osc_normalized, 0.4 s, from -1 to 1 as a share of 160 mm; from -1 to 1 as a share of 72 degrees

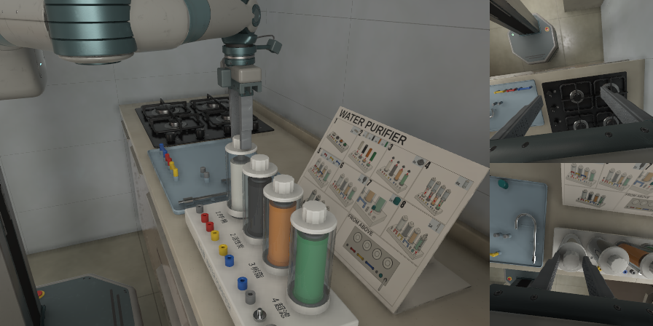R 532 -434 236, 0 0 -100, -3 -100 0, 49. L 381 414 452, 0 0 -100, 0 100 0, 128. Base. Camera 239 -1180 532, 34 85 -40, 93 -38 -1

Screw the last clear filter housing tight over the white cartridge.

[0.001, 0.003, 0.001, -0.001, 0.000, 0.634, 0.23, 0.000, 0.000, 0.000, 0.000, 0.000, 0.000, -1.00, 0.000, 0.000, 0.000]
